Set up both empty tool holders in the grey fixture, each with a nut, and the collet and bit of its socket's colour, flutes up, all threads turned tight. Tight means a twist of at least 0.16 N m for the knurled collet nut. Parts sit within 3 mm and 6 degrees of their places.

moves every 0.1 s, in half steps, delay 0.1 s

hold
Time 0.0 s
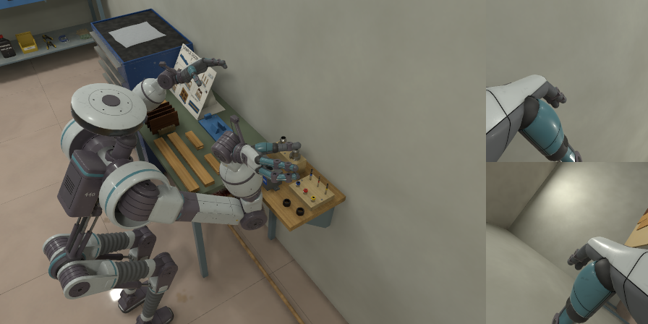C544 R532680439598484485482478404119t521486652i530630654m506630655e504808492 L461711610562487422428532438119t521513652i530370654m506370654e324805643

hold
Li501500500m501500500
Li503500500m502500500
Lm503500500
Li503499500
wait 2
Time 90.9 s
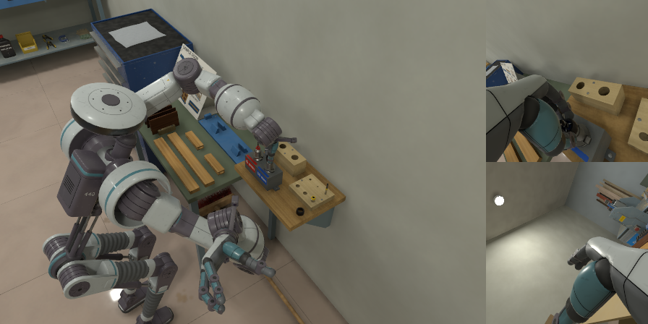C544 R497692350563484424423478440119t521486652i530630654m506630654e503815444 L524765535501600500496500400024t522465653i533421655m509421655e442702587

L500510500
L500510500
L500510500e500498498
L500510500
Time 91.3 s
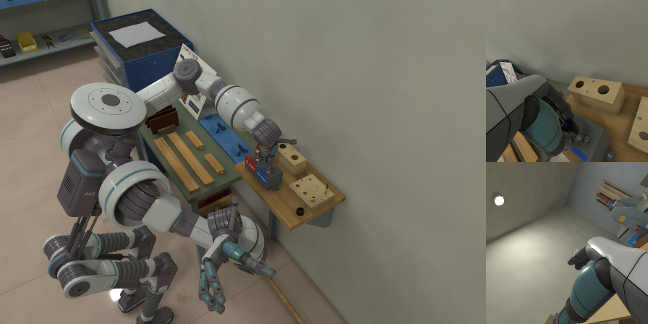C544 R497692350563484424423478440119t521486652i530630654m506630654e503815444 L524767535500600500496500400024t522465653i533421655m509421655e443703587

L500506500
L500504500
Lt500485497m500508497
hold
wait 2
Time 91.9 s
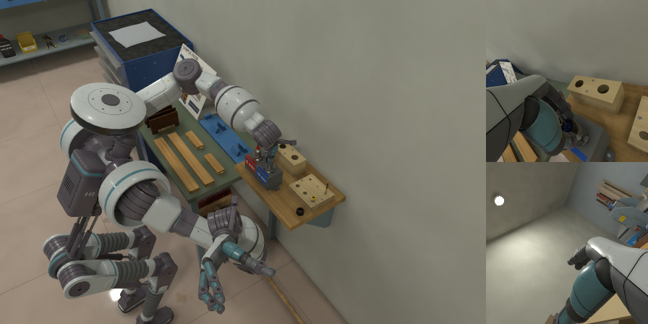C544 R497692350563484424423478440119t521486652i530630654m506630654e503815444 L524768535501600500496500400024t521465653i533421655m509421655e443703587

hold
L500500500
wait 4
L500502500500524500500t499489497i500506498m499506497
L500504500500552500500t499491498i500504499m499505498
L498504500500580500500t500493498i500503499m500505498e468510571
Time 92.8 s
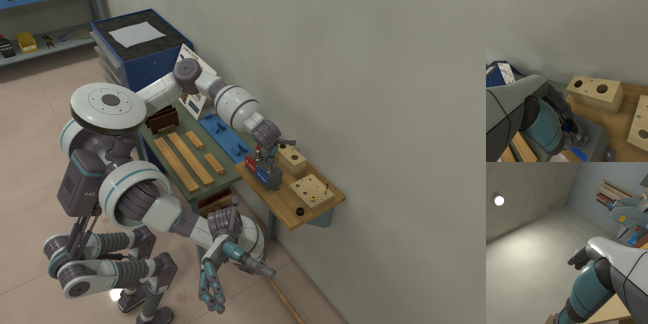C544 R497692350563484424423478440119t521486652i530630654m506630654e503815444 L524768535500600500490500401024t521465653i534421655m509421655e442702589

L498504500500600500500t500494498m500504498e457532598
L500504500498610498500
L500502500498610498500t500496499i499503499m500503499e440532602
L498502500498606500500t500498500i500501500m500501500
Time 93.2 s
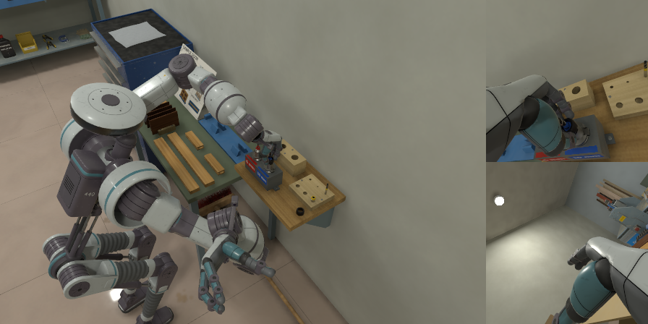C544 R497692350563484424423478440119t521486652i530630654m506630654e503815444 L524769535500600500429500430025t521466653i534421654m509420654e433707606

L498502500498594500500t500499500i500499500m500499500e449542579
L500502502496526498500t500501500i500499500m500499500
L500502500498448498500i500499500m500499500
L500500496500406500500t500501500i500499500m500499500e546462427
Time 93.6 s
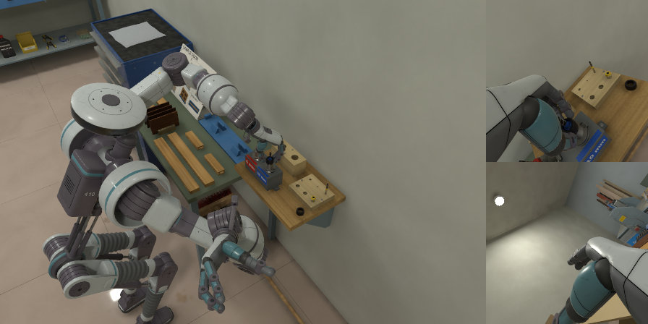C544 R496691350563484424423478440119t521486652i530630654m506630654e503815444 L524769536500600500403500477028t521467653i534419655m509419654e425712619

L503500494500394500500t500503500i500497500m500497500
L502500500502390500500t500506500i500493500m500493500e561480400
L500500502502388502500t500499500i499501500m500499500e560490398
L500498500502388502500t500495500i499505500m501500500
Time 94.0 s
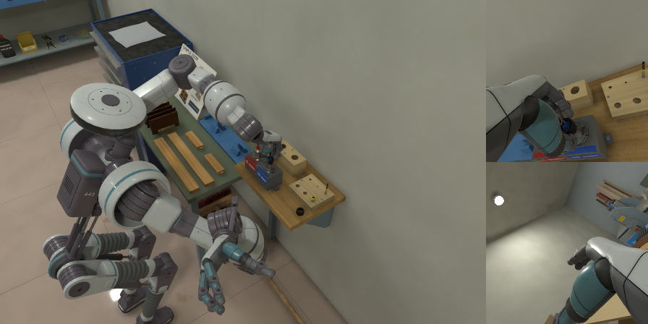C544 R496692349563485424423478440119t521486652i530630654m506630654e503815444 L524769535501600499436500423032t521469653i534417655m509416655e436707602

L500500498504390502500i499506500m500501500e550498399
L500502498504390504500t500495500i500504500m500499500e530460393
L500498500502394502500t501494499i500503499m500504499e518440393
L500496500502462500500t502485496i499508497m500509497e505474458
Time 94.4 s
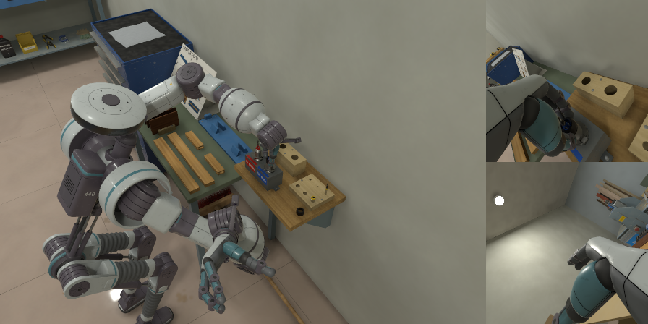C544 R497692350563484424423478440119t521486652i530630654m506630654e503815444 L524769535501600499513499401030t521467653i534419655m509415655e445704582

L500496500502552500500t503478493i498511496m499512496e490504533
L498498504500600502500t502481494m499508497e473506576
L498496502500610500500i498512497m500508498e464508593
L498496502500612498500
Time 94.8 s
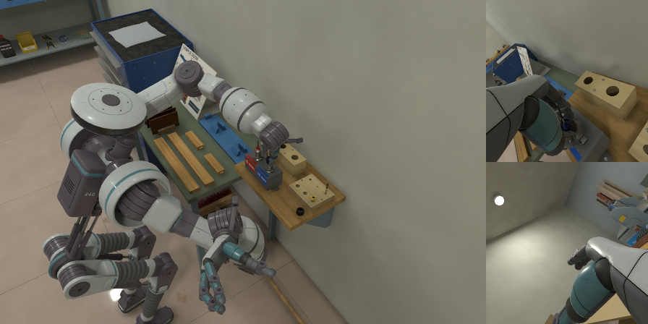C544 R497692350563484424423478440119t521486652i530630654m506630654e503815444 L524769535500600500508500400024t522463652i534419654m508419653e444701584

L500496500498612498500t501482495m500507498e450522609
L500496500498612498500t501483495i499511497e450540609
L500498502498612498500t501486496i499509497m500505498
L500496502498608498500t501494499i499504499m500502499
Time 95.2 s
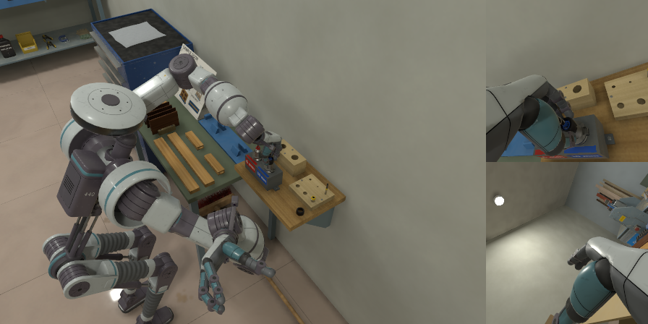C544 R497692349563484424423478440119t521486652i530630654m506630654e503815444 L524769535500600501440500420024t521464653i534419655m509419654e434706605

L500496502496600498500t501500500i500499500m500499500e446548585
L500496500496542498500
L500498500498462498500t500500499i500499500m500499500
L502500496500412500500t499500500i500499500m500499500e544464432
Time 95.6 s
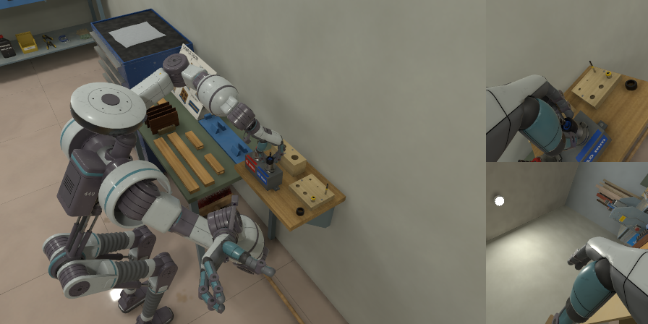C544 R496691350563484424423478440119t521486652i530630654m506630654e503815445 L524769536500600500402500478028t522466653i534418655m509418654e425714620

L502500496500394500500t500502500i499498500m500497500
L502498498500390500500t500506500i499493500m500493500e561476400
L502500502502390502500t500503500i500497500m500496500
L500500500504388502500t500496501i500505500m500499501e558500398
